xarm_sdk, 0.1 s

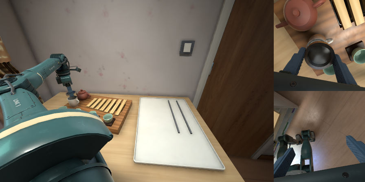R 336 -344 1115, 0 0 -100, 0 -100 0, 110. L 140 785 942, 0 0 -100, -6 -100 0, 58. Base. Head 50 29. Camera 88 69 1270, 57 67 -48, 76 -65 0
right.set_servo_cartesian([335.8, -343.9, 1114.7, -180.0, 0.0, -0.1])
right.set_gripper_position(850)
left.set_servo_cartesian([139.7, 785.0, 941.8, 179.8, -0.3, -3.6])
left.set_gripper_position(449)
base.move(0.0, 0.0, 0.0)
head.move(49.5, 28.7)

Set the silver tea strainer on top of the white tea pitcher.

right.set_servo_cartesian([335.7, -344.0, 1114.8, -180.0, 0.0, 0.0])
left.set_servo_cartesian([139.3, 790.9, 937.2, 180.2, -0.1, -3.7])
left.set_gripper_position(377)
base.move(0.1, -0.1, 0.0)
head.move(49.6, 28.7)
